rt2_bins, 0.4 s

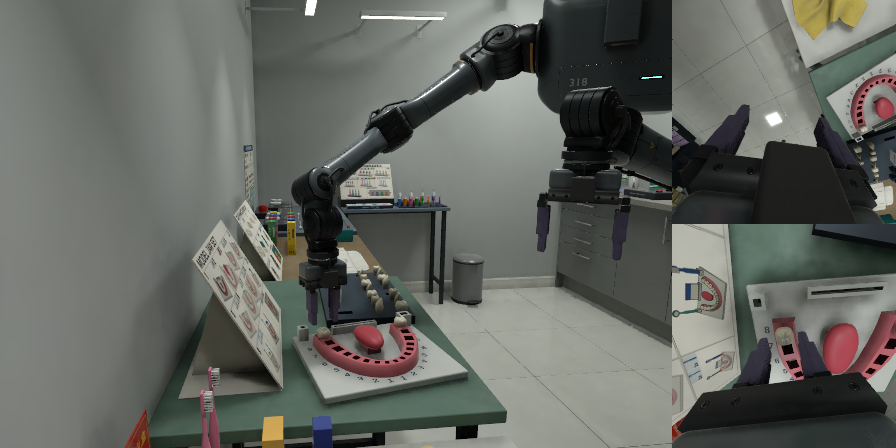R 469 -512 89, 1 0 -100, -82 57 -1, 39. L 462 -34 299, 0 0 -100, 0 -100 0, 94. Base. Camera 1256 -12 467, -85 -50 -18, -51 86 -1

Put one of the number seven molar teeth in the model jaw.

0 109 125 163 128 129 185 138 128 128 128 128 128 128 0 128 128 128
